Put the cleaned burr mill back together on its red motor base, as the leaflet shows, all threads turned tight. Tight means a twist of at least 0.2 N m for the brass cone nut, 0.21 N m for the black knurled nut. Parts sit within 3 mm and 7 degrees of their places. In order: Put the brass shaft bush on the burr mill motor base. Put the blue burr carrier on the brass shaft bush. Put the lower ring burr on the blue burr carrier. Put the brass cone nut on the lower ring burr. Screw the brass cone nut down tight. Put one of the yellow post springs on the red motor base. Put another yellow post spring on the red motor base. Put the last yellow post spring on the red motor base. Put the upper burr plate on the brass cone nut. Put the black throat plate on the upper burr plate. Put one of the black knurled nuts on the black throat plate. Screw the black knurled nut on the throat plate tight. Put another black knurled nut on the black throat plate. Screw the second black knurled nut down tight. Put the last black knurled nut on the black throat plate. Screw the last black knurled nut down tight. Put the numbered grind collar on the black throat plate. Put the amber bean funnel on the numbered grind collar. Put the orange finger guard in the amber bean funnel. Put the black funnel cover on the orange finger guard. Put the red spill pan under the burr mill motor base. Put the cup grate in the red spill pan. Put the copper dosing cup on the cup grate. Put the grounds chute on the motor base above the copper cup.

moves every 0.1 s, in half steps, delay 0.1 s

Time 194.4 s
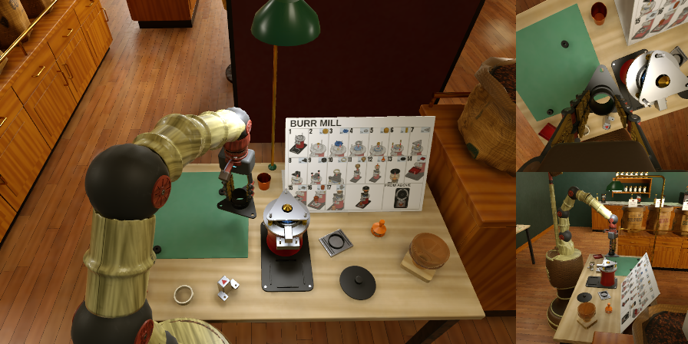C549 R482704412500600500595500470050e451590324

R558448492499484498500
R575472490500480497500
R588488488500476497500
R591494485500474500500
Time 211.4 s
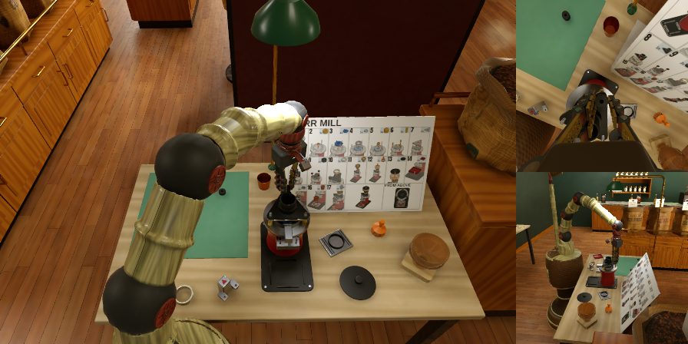C549 R517710423500600500585500552025e469599340

hold
hold
hold
hold
R500496497
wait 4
R499496498500508500500
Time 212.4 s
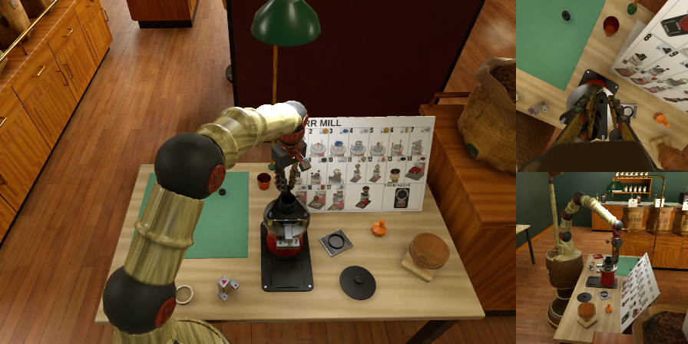C549 R517710423500600500585500552025e469599340

R497496497501522502500
R497496497501550502500
R497498497500578500500
R497498497500594500500
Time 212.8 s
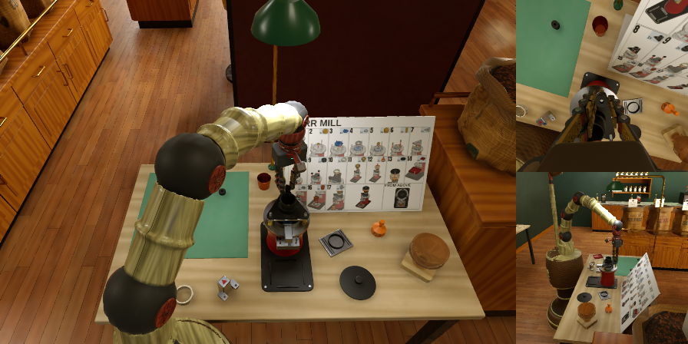C549 R517710423500600501596500528025e469599339

R497498497501602502500
R497498497501606502500
R496498498501606502500
R496498498501606502500
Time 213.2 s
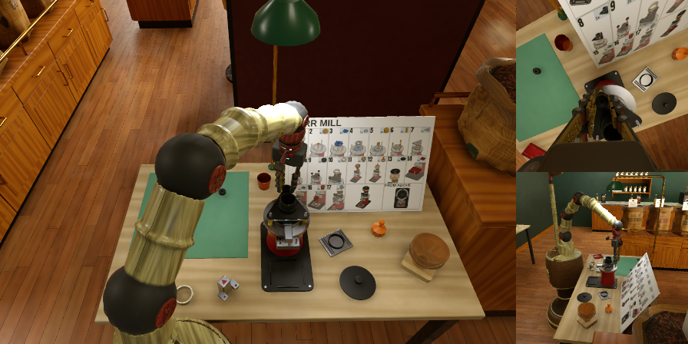C549 R517710423500600501589500455025e469599339

R496498498501608502500
R496498498501608502500
R496498498501606502500
R496498498503606503500
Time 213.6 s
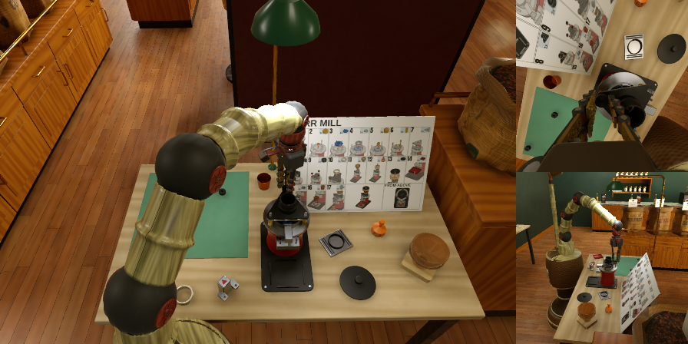C549 R518710423500600500531500405025e469599339

R494498499503608503500
R496498501501608502500
R496498501501606502500
R496498501501606502500
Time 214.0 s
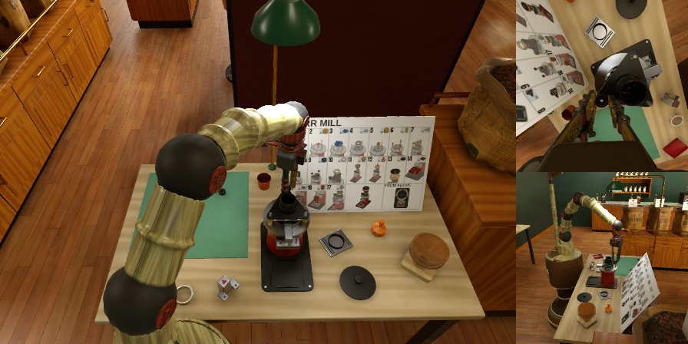C549 R517710423500600500464500407025e469599339

R496498501501606502500
R496498501503606500500
R497498500503606500500
R498498501501600502500
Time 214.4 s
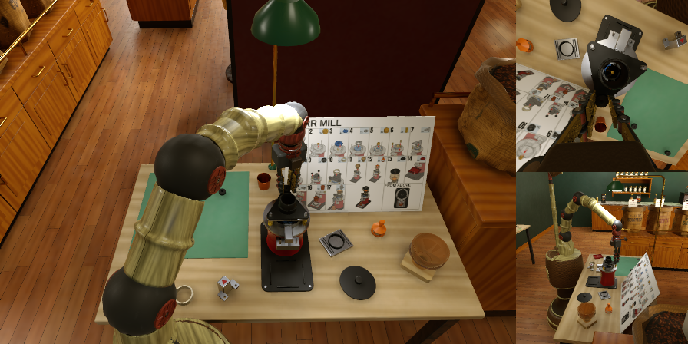C549 R517710422500600501405500468025e469599339

R498498501501590502510
R498498501501564502507
R498498501503534500500
R498498501502506499500
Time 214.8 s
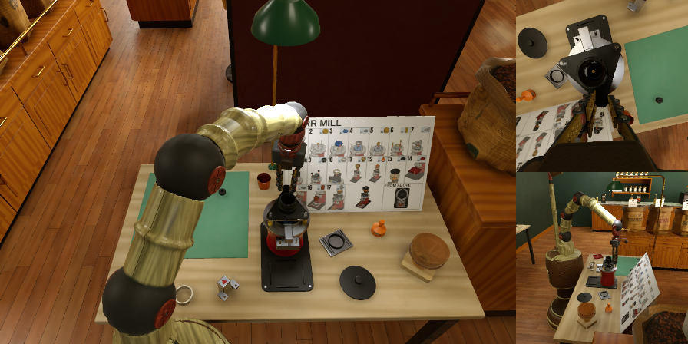C549 R517710423500600501403500524025e469599339

R498498501500482500500
R500496497501452502500
R501494494501426502500
R501494494502408499500
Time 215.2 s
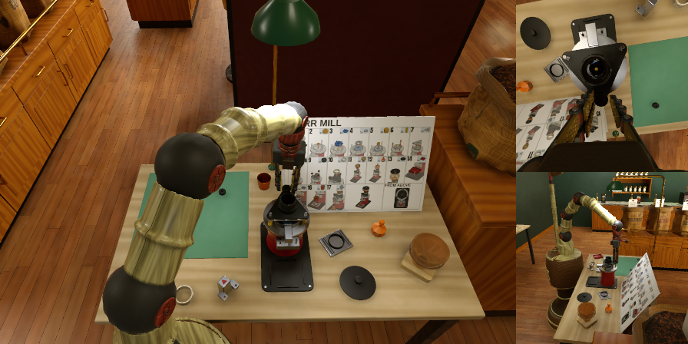C549 R517710423500600501400500510033e469599339

R497496497502398499500
R499498498500396500500
R499498498500396500500
R500496497500396500500
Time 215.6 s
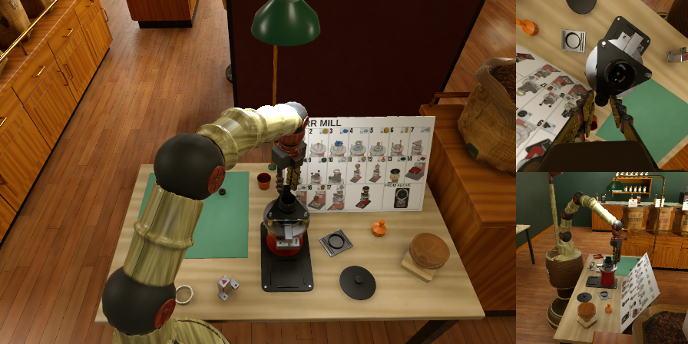C549 R517710423499600501424500435033e469599339

R499496496502394499500
R499496496502394499500
R499496496500396500500
R500496497500396500500
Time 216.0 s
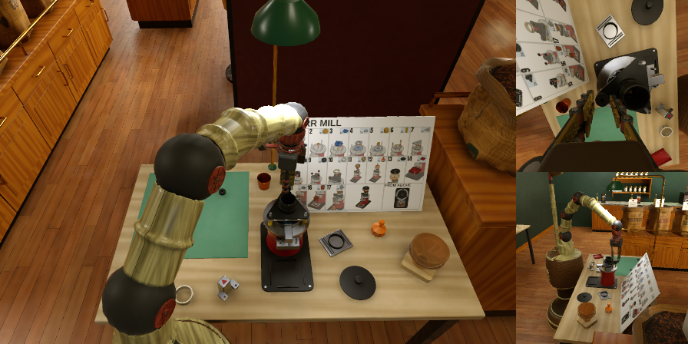C549 R517710423499600501492501400033e469599339

R500498500500396500500
R499498498500396497500
R499496496500396497500
R499494496500396500500
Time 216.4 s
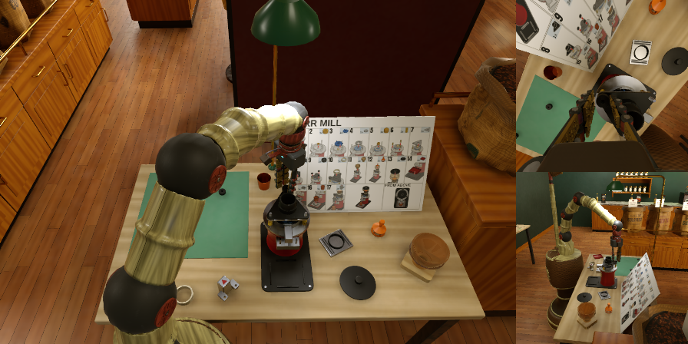C549 R517710423500600501563501423033e469599339

R500496497500396500500
R499498498500396500500
R497498497500396500500
R497496497502402499500
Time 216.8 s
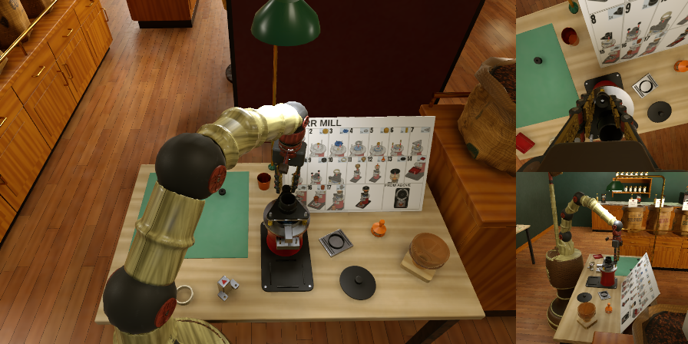C549 R517710423499600500599501488033e469599340

R499496496502412499486
R500496497500438500500
R500496497500468500500
R499496498500494500500
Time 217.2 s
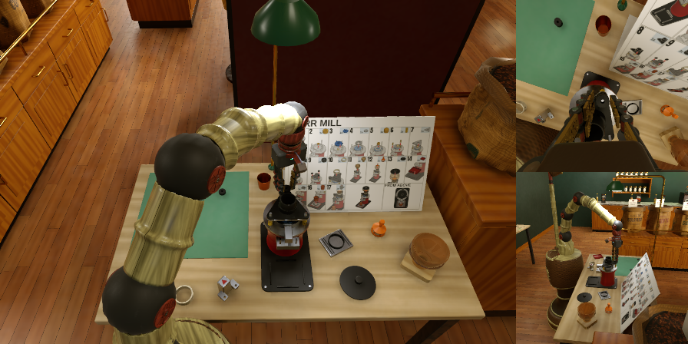C549 R517710423500600501592500539033e469599339

R497496497500516500500
R497496497500548500500
R497496497500576500500
R496496495500594500500
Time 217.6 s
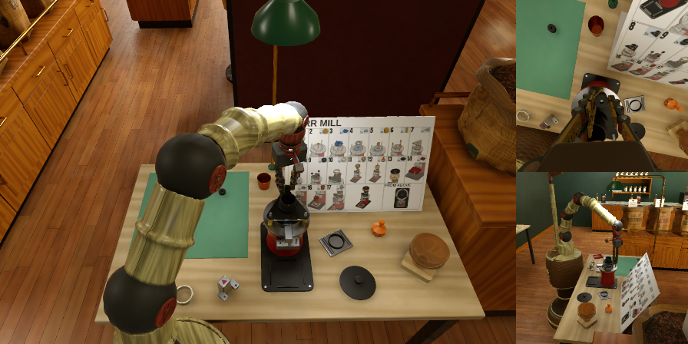C549 R517710423500600501598500522026e469599339

R496496495501602502490
R496496495501606502500
R495496497500608503500
R495496497500606503500
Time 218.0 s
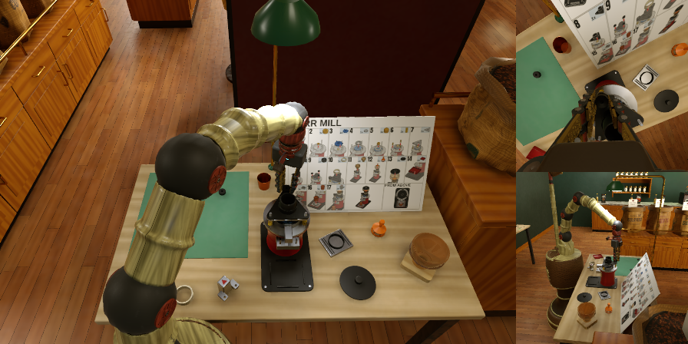C549 R517710423500600501587500451026e469599339

R496496498500606503500
R496496498501606502500
R494496499501608502500
R494496499501608502500
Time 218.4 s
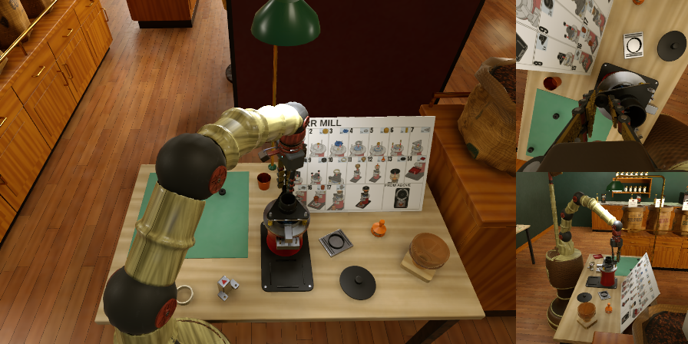C549 R518710423500600501528501404026e469599339

R494496499501606502500
R496496501501606502500
R496496501501606502500
R496496501501606502500
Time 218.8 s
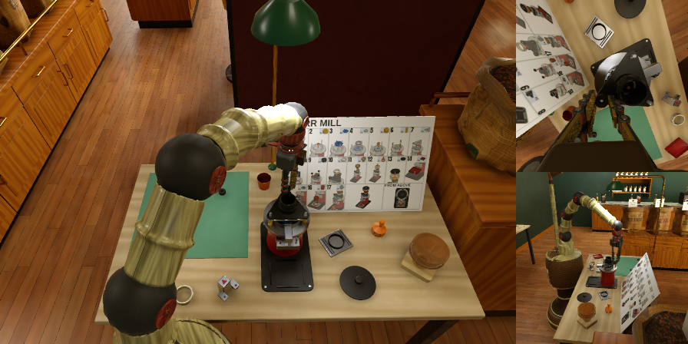C549 R517710423500600501453501412026e469599339

R496496501501606502500
R496496501501608502500
R497496503503606500500
R498496501503600500500
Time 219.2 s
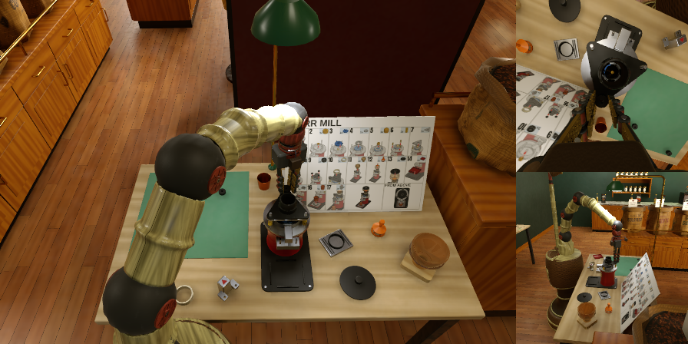C549 R517710422500600500405500469025e469599339

R498496501501590502510
R498496501501564502507
R498496501503536500500
R498496501503516500500
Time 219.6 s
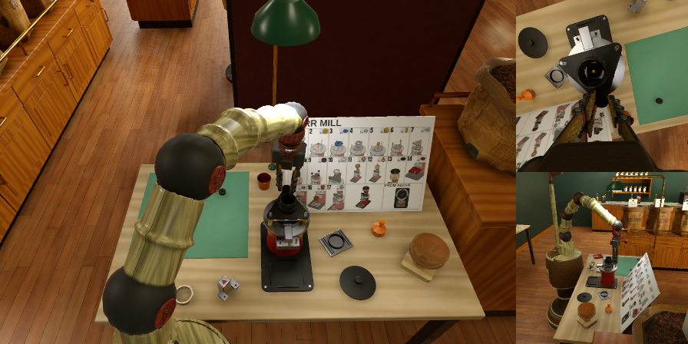C549 R517710423500600500403500523025e469599339

hold
hold
hold
hold
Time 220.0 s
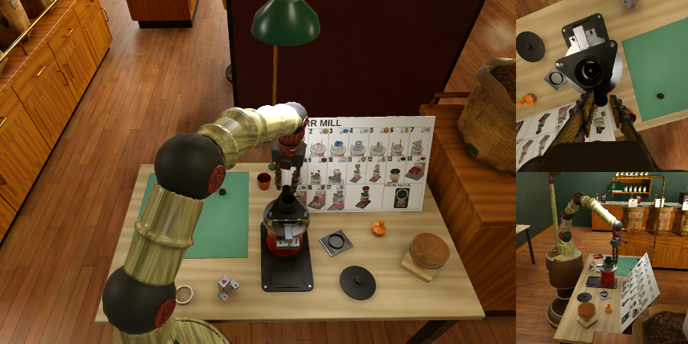C549 R517710423500600501404499527033e469599339

hold
hold
R500496497500492500500
R500496497500478500500
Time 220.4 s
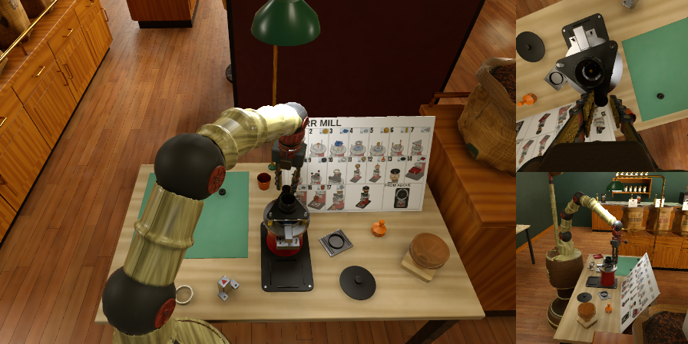C549 R517710423500600501404499527033e469599339

R499496496500452500500
R497496497502426499500
R497496497502408499500
R500496497500400500500
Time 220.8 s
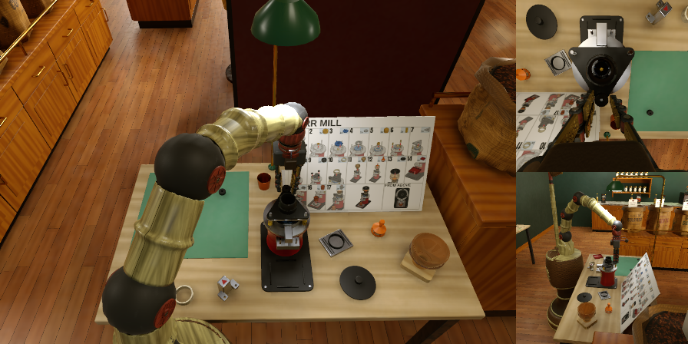C549 R517710423500600502401500486033e469599339

R500498497500396500500
R500498497502394499500
R499496496502394499500
R497494497500396500500
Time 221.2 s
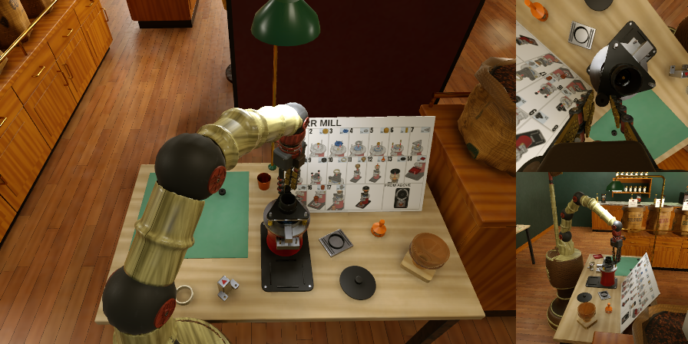C549 R517710423499600502439501421033e469599339

R499496498499396498500
R500498497500396500500
R500498497500396500500
R500496497502396499500
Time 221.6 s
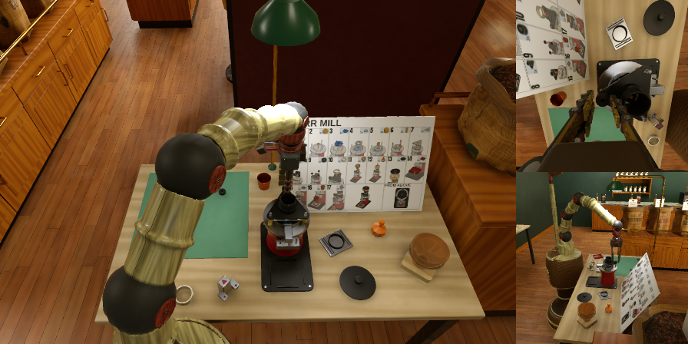C549 R517710423499600501511501401033e469599339

R497496497502396499500
R497496497500396500500
R500496497500396500500
R500496497502396499500
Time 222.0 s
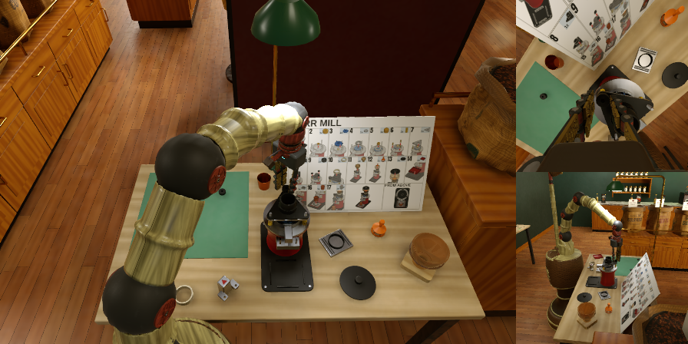C549 R517710423499600501577501436033e469599339

R499496496502396499500
R497496497499396498500
R499496498499402498500
R499498498500412500486
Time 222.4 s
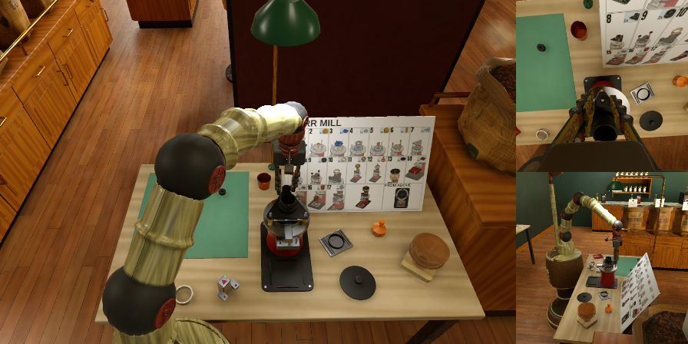C549 R517710423500600500600500507033e469599339

R500496497502438499500
R499496496502468499500
R499496496500494500500
R500498497500516500500
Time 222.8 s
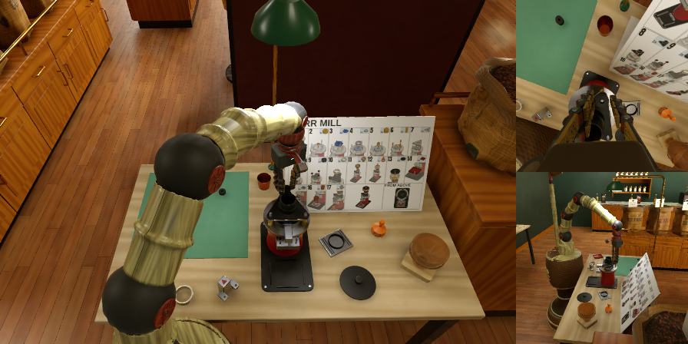C549 R517710423500600501590500543032e469599339

R499496498500548500500
R497496497501576502500
R497496497501594502500
R497496497500602503500
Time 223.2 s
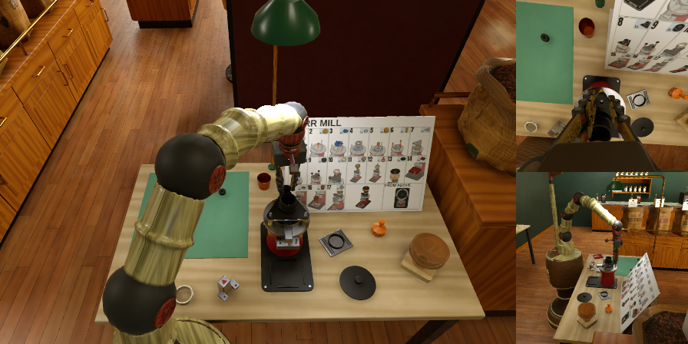C549 R517710423500600501599500514026e469599339

R496496495500604503490
R495496497500606503500
R495496497501606502500
R496496498501606502500
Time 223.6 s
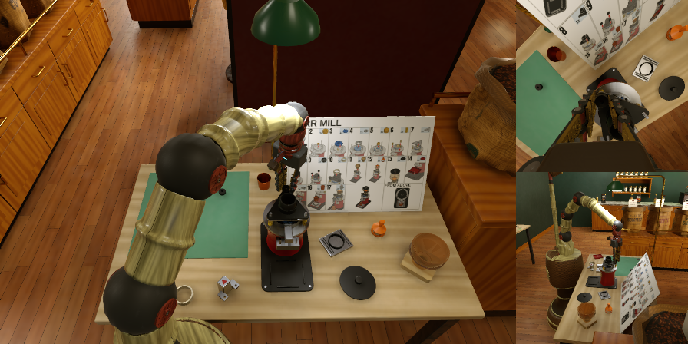C549 R517710423500600501575500434026e469599339

R496496498500606503500
R496496498500606503500
R494496499501606502500
R494496499501606502500
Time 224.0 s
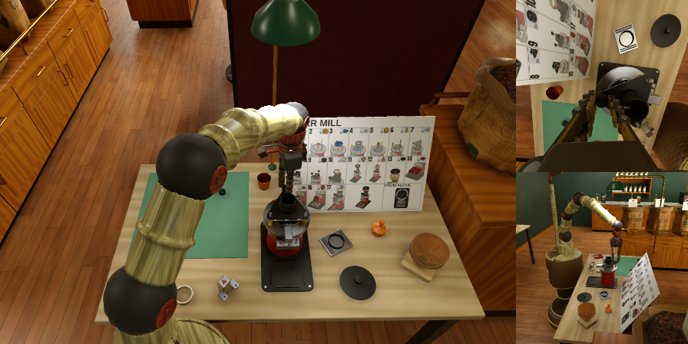C549 R517710423500600501508501400026e469599339

R496496501501604502500
R496496501501604502500
R497496500501606502500
R497496500501606502500
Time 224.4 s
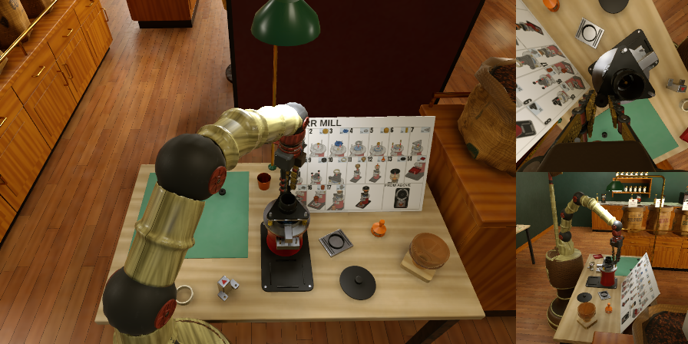C549 R517710423500600501445501417026e469599339

R497496500501606502500
R498498501501604502500
R498498501501600502500
R498498501500590500510
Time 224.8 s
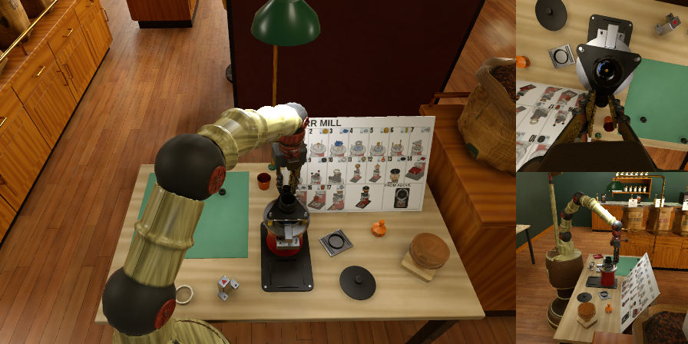C549 R517710423500600501401500487026e469599339

R498496501500562500507
R498496501501534502500
R499496498503506500500
R499496496502484499500
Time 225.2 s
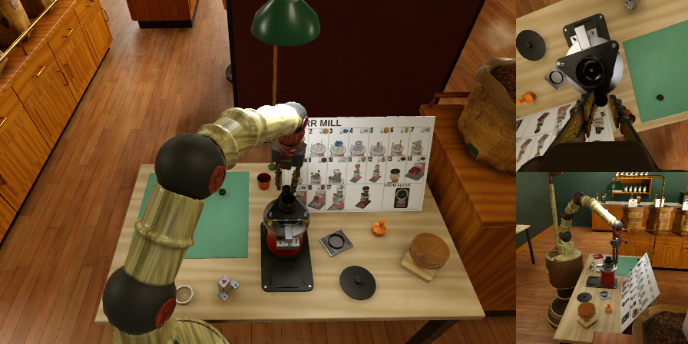C549 R517711423500600501403499526034e469600340

R499496496500452500500
R500496497500426500500
R500498497500408500500
R499496496502400499500
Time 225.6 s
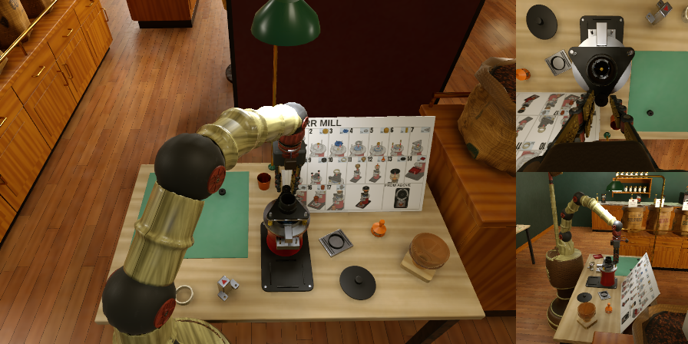C549 R517711423500600501401500486033e469599339

R499496496502396499500
R500496497500394500500
R499496498500396500500
R499496498500396500500
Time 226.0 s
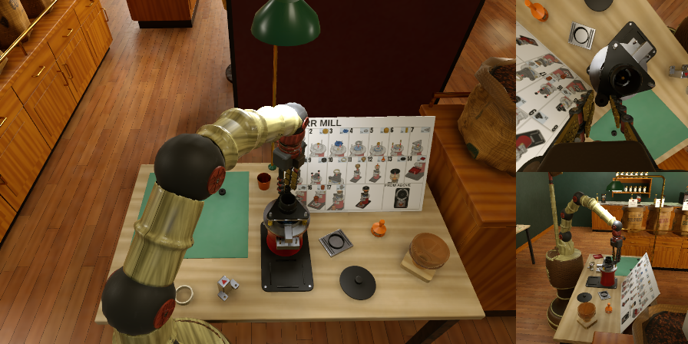C549 R517711423499600501439501421033e469599339

R499496496500396500500
R499496496500396500500
R500496497502396499500
R499496498502394499500
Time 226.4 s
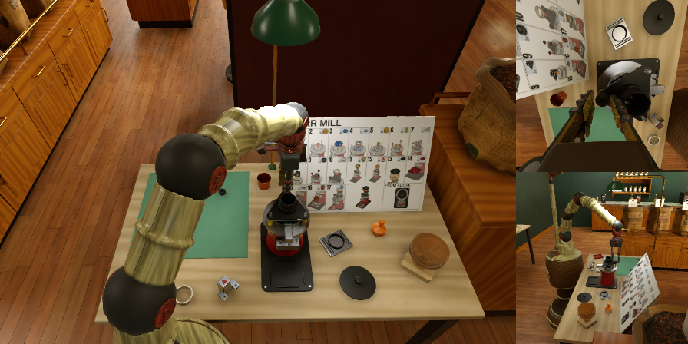C549 R517710423499600501510501401033e469599339

R499498496500394500500
R500498497499396498500
R500496497502396499500
R499496498502396499500
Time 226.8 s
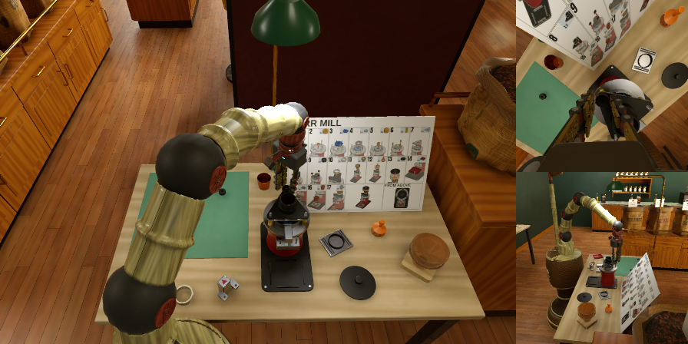C549 R517711423500600500577501436033e469600340

R499496496500396500500
R497496497500396500500
R499496498502402499500
R500496497502412499486
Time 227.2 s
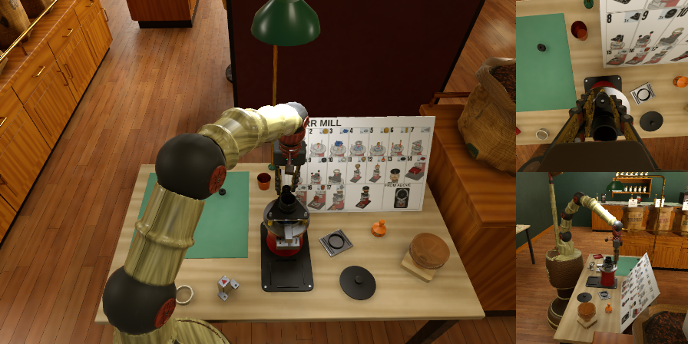C549 R517710423499600501600501507033e469600339

R500496497500438500500
R500496497500466500500
hold
R497496497500496500500
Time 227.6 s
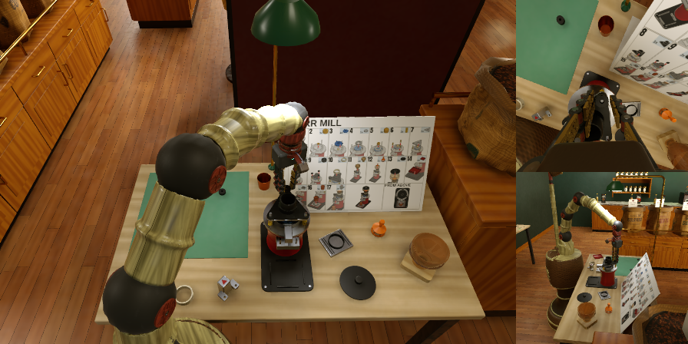C549 R517711423499600501590500545032e469600340

R497496497
hold
hold
hold
R497496497500510500490
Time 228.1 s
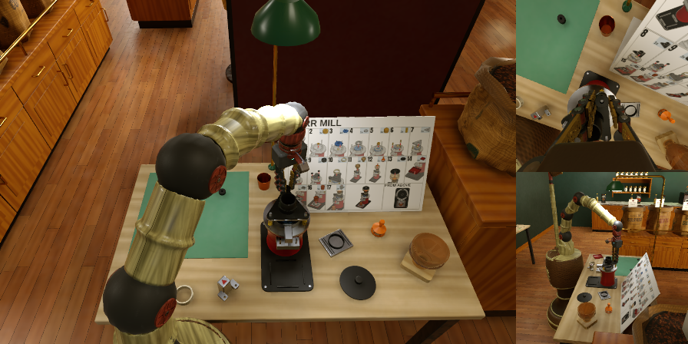C549 R517711423500600501589500545026e469600339

R497496497500522500500
R497496497500548500500
R497496497500576500500
R497496497500594500500
